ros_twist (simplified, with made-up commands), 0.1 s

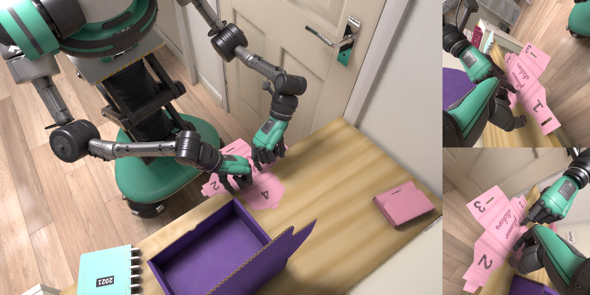R 601 -3 17, 34 -15 -93, 15 98 -10, 7, tips 15 30 124, 16 61 124, 6 44 74, -10 40 66, -21 39 60. L 604 127 25, 39 2 -92, 16 98 9, 35, tips 15 -17 124, 16 -91 125, 6 -44 75, -10 -41 66, -22 -39 59. Base. Camera 909 -229 792, -47 30 -83, 64 77 -9

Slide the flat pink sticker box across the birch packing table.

right_twist: {linear: {x: 0.000, y: 0.000, z: 0.000}, angular: {x: 0.00, y: 0.00, z: 0.00}}
right_gripper: {position: 0.011}
right_thumb: {thumb_x: 0.000, thumb_y: 0.000, thumb_z: 0.000}
right_index: {index_x: 0.000, index_y: 0.000, index_z: 0.000}
right_middle: {middle_x: 0.000, middle_y: 0.000, middle_z: 0.000}
right_ring: {ring_x: 0.000, ring_y: 0.000, ring_z: 0.000}
right_little: {little_x: 0.000, little_y: 0.000, little_z: 0.000}
left_twist: {linear: {x: 0.006, y: -0.003, z: -0.031}, angular: {x: 0.00, y: 0.00, z: 0.00}}
left_gripper: {position: 0.028}
left_thumb: {thumb_x: 0.000, thumb_y: 0.000, thumb_z: 0.000}
left_index: {index_x: 0.000, index_y: 0.000, index_z: 0.000}
left_middle: {middle_x: 0.000, middle_y: 0.000, middle_z: 0.000}
left_ring: {ring_x: 0.000, ring_y: 0.000, ring_z: 0.000}
left_little: {little_x: 0.000, little_y: 0.000, little_z: 0.000}
cmd_vel: {linear: {x: 0.000, y: 0.000}, angular: {z: 0.00}}
